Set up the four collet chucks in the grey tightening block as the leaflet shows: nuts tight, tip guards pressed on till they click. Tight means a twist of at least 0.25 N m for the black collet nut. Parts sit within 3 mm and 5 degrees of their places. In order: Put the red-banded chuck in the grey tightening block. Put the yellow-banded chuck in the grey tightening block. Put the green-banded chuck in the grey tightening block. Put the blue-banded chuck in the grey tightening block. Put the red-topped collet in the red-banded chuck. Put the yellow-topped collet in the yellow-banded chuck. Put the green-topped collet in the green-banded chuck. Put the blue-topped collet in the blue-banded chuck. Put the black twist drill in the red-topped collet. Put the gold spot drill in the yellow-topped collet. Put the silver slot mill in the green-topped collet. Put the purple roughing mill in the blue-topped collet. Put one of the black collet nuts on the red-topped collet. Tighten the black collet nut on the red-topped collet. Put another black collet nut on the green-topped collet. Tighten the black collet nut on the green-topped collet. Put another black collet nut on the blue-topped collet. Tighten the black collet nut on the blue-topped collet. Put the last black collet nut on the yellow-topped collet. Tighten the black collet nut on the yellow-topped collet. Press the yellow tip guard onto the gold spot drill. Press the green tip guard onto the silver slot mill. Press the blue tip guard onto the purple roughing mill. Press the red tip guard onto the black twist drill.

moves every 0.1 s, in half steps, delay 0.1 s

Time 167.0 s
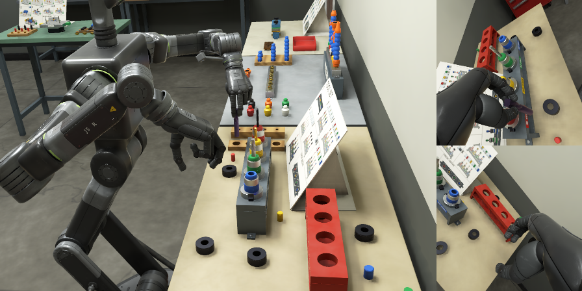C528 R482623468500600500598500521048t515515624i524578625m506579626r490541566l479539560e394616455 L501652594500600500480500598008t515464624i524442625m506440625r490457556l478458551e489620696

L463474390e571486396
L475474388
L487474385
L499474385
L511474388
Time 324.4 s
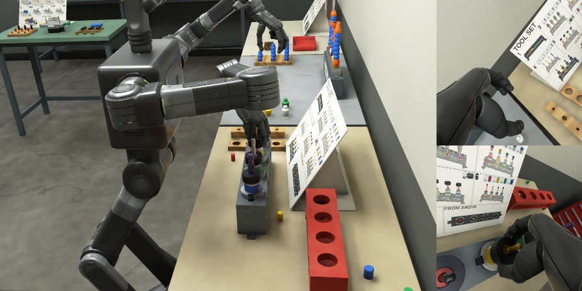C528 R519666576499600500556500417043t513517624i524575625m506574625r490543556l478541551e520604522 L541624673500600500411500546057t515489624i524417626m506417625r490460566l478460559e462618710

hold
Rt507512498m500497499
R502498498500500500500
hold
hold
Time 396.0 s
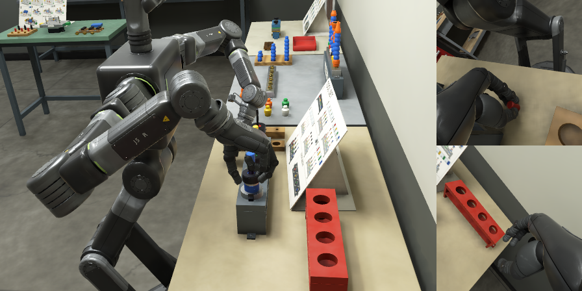C528 R509623451500600499598500521030t515524624i524570626m506569625r490541566l478539560e420614438 L501703619500600500574500567005t514465625i525447627m506443625r490459561l479460555e501615695

L502464500
L502434500t502487496m499506497r500499497l500500498e481474513
L500408500l500500498e472466520
L498392500t503486496r499499498l500499498e468464520
L496386499500498500500i498509497e466468519
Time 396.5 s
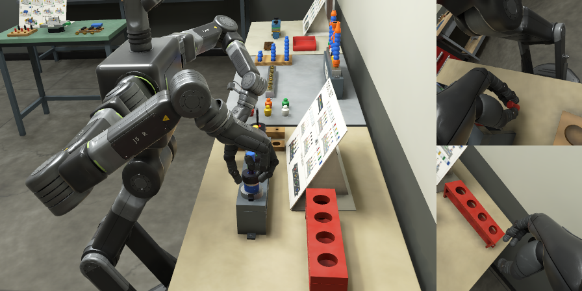C528 R509623451500600499598500521030t515524624i524570626m506569625r490541566l478539560e420613438 L501686619500600500574500567005t514465625i525447626m506443625r490459557l479459552e495609699

Re504504499 L493382495500496502500t503484495i497510496m500506497r499499499l500499499e472468516
L493380493500494502500m500507497e475470511
L491382493500494502500r500499499e477476511
L489380491500492500500e481472507
L487382490500492502500e490470501
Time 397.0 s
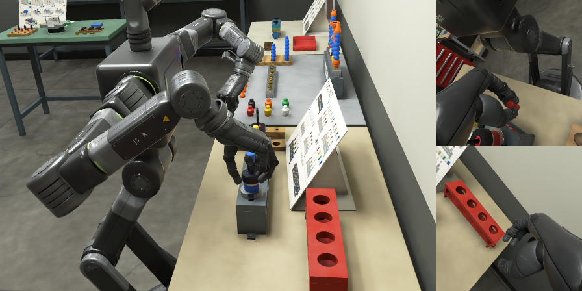C528 R509623451500600499598500521030t515524624i524570626m506569625r490541566l478539560e420613438 L498656617501600500571500571004t514465624i524447626m505443625r490458556l478458551e489602702

L486384488500492502500e496468499
L484382488500490502500e497466496
L484382486500488502500e501460492
L484382486500488502500e505458489
L484382486500488502500e504452487
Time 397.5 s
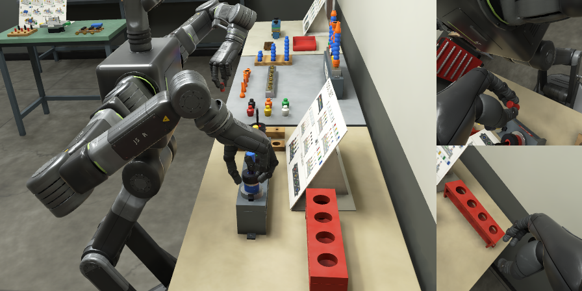C528 R509623451500600499598500521030t515524624i524570626m506569625r490541566l478539560e420614438 L494625614500600500564500577004t514465624i524447626m506443625r490457556l478458551e488593701

L490382485500488502500
L498380482500488502500
L512384480500490502500
L528386480500490500500e524440465
L544394478500490500500e523440461
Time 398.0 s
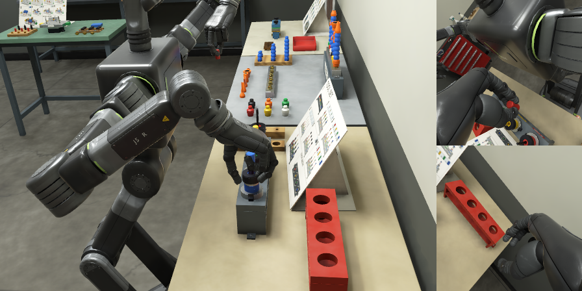C528 R509623451500600499598500521030t515524624i524570626m506569625r490541566l478539560e420614438 L495596609501600500556499583004t514465624i524447626m506443625r490457556l478458551e491580695

L556400479500490500500e526442456
L556420480500492502500e527454458
L552440485500494502500e523466463
L551454487500494500500e520472467
L553458489e522474465
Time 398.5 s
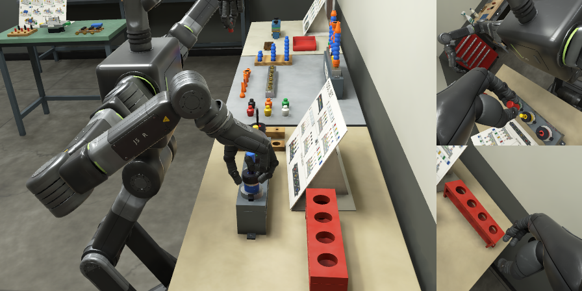C528 R509623451500600499598500521030t515524624i524570626m506569625r490541566l478539560e420614438 L508579604500600500551500586004t514465624i524447626m506443625r490457556l478458551e497570685

L561466486500494500500e524478465
L571484485500494500500e528486464
L569516485500494500500e525500478
L551560489e518520500
L530594496500498500500e511538519
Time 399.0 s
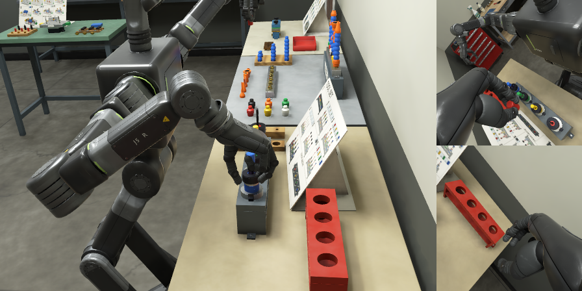C528 R509623451500600499598500521030t515524624i524570626m506569625r490541566l478539560e420614438 L521581600499600501548500588004t514465624i524447626m506443625r490457556l478458551e503568679

L512612502e506550529
L503614504e500550532
L498618502e498548531
L500618502e498548529
L500618502e499548526
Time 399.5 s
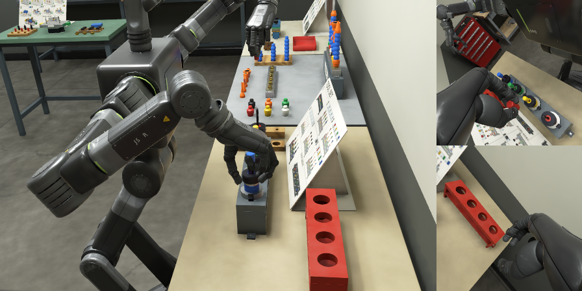C528 R509623451500600499598500521030t515524624i524570626m506569625r490541566l478539560e420614438 L523610601499600501548500588004t514465624i524447626m506443625r490457556l478458551e504580686

L500614502e501544520
L500612502e502542516
L500598502e502538514
L500576502e501526510
L500550502e501516506
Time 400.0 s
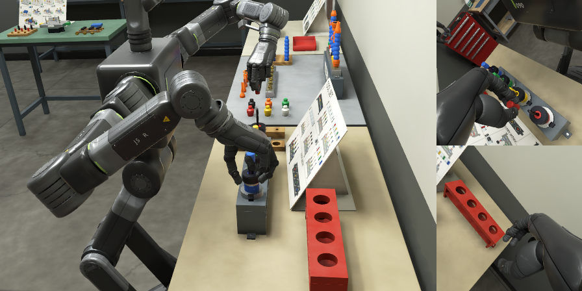C528 R509623451500600499598500521030t515524624i524570626m506569625r490541566l478539560e420614438 L523635600499600500547500588004t514465624i524447626m506443625r490457556l478458551e505589689

Le499510504
L500504502
L500498502
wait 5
L501508506498500502500
L499518508495500505500
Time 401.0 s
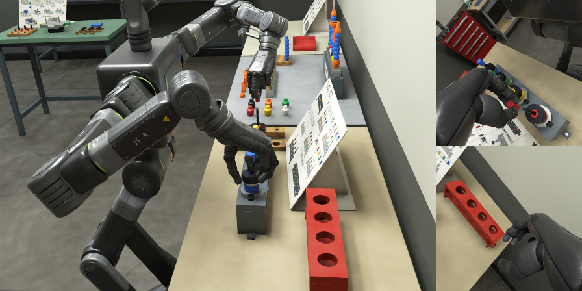C528 R509623451500600499598500521030t515524624i524570626m506569625r490541566l478539560e420614438 L523638601500600500548500588004t514465624i524447626m506443625r490457556l478458551e505591690

L499524508
L501522504498500502500
L500518502
L500512502
L500512502
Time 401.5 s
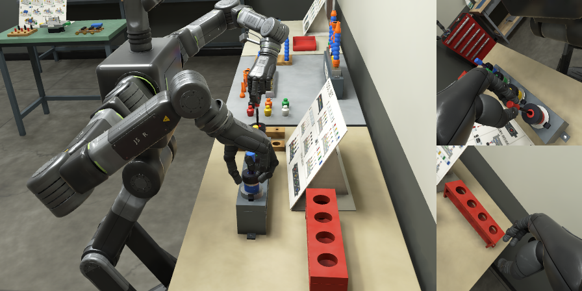C528 R509623451500600499598500521030t515524624i524570626m506569625r490541566l478539560e420614438 L522644601497600498547503588004t514465624i524447626m506443625r490457556l478458551e505594691

L500510502
L500508502
hold
hold
hold
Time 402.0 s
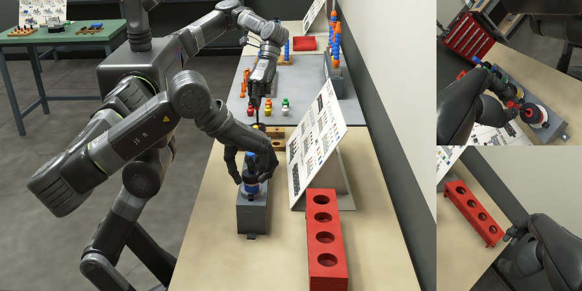C528 R509623451500600499598500521030t515524624i524570626m506569625r490541566l478539560e420614438 L523646601497600498547503588004t514465624i524447626m506443625r490457556l478458551e505594691

L500512502t504478491i496514494m500510495
L500524502t504474489i495516493m500512494
L500528502
L502518502
L502512502t505473489
L502510502
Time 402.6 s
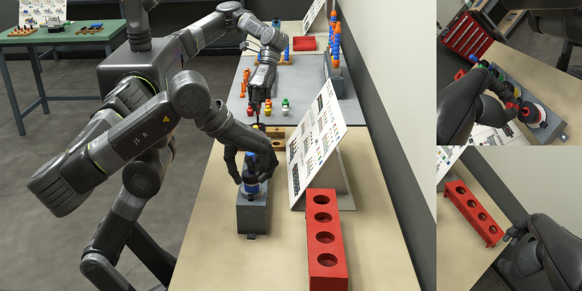C528 R509623451500600499598500521030t515524624i524570626m506569625r490541566l478539560e420614438 L522650601497600498547503588005t514465625i520446626m506443625r490457556l478458551e505596691

L502510502
L502512502
hold
hold
hold
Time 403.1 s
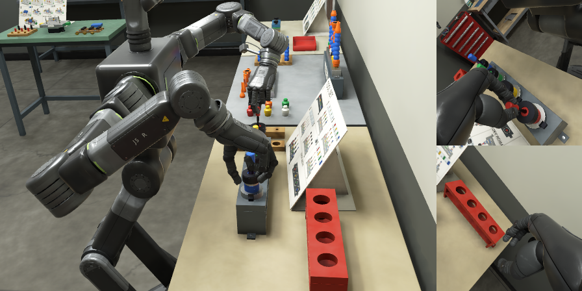C528 R509623451500600499598500521030t515524624i524570626m506569625r490541566l478539560e420614438 L522651601497600498547503588005t514465625i520446626m506443625r490457556l478458551e505597691

L504506503t502486496i500509497m500506498
L503502504t499500500i500501500m500501500
L503500504t500501500i499499500m500499500
L503498504t500501500i499499500m500498500
L503496504t500501500i499497500m500498500e498492500
L502490502t500502499m500498499
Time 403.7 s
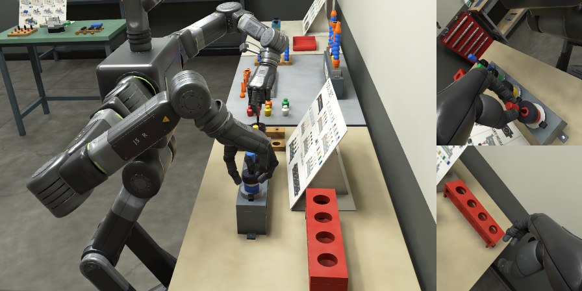C528 R509623451500600499598500521030t515524624i524570626m506569625r490541566l478539560e420614438 L522651601497600498547503588010t514467625i520444627m506440626r490457556l478458551e505596691

L502472502t501507499i500488499m500492499r500500503l500501503
L503452506t501511500i502483498m500485499r500501503
L501434524t501515500i503480497m500483500r500502507l501502506
L498424547t501516500i503483499m500484500r500500504
L495426571502500498500t500513500i502489501m500489501r500500504l500500503e448494535
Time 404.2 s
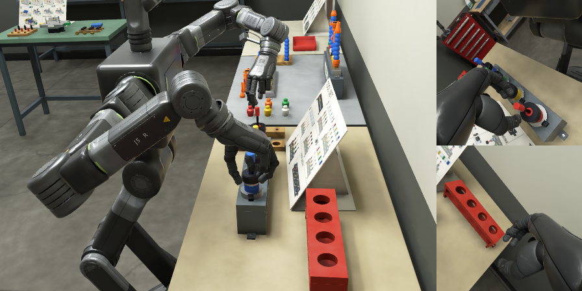C528 R509623451500600499598500521030t515524624i524570626m506569625r490541566l478539560e420614438 L522637607498600498547503588052t515486624i523419625m506419625r490459562l479461557e501594693

L495434587t500507500i501495501m500495500r500500502l500500502e439500540
L494440592502500498500r500500502l500500502e440504536
L495446587r500500502
L497454571504500499500
L499468553504500499500r500501501
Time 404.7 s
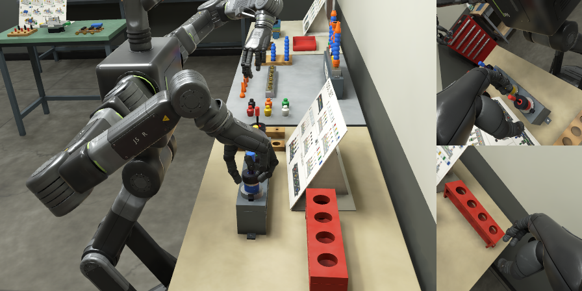C528 R509623451500600499598500521030t515524624i524570626m506569625r490541566l478539560e420614438 L521624626500600499547501588060t515491624i523416625m506416625r490459565l478461559e488595702

L502482528r500501501
L501492510
L502498502
hold
hold
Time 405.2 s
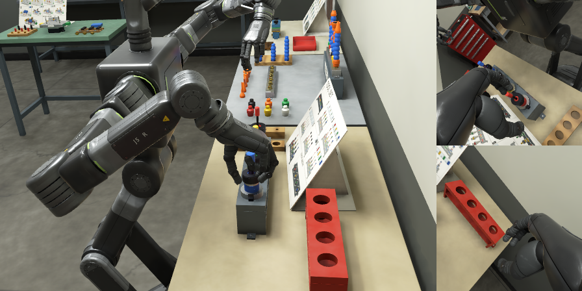C528 R509623451500600499598500521030t515524624i524570626m506569625r490541566l478539560e420614438 L521622629500600500547500588060t515491624i523416625m506416625r490460566l478461559e486595702

hold
hold
hold
hold
hold
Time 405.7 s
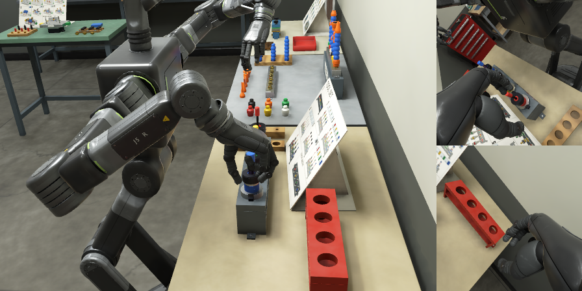C528 R509623451500600499598500521030t515524624i524570626m506569625r490541566l478539560e420614438 L521622629500600500547500588060t515491624i523416625m506416625r490460566l478461559e486595702

hold
hold
hold
hold
hold
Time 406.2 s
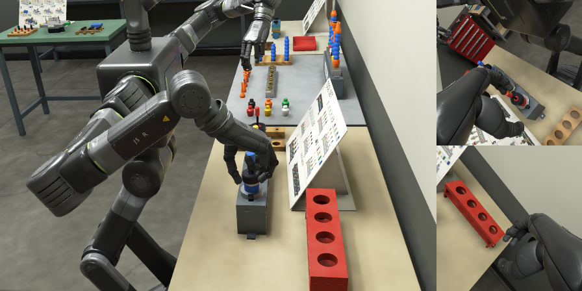C528 R509623451500600499598500521030t515524624i524570626m506569625r490541566l478539560e420614438 L521622629500600500547500588060t515491624i523416625m506416625r490460566l478461559e486595702

done
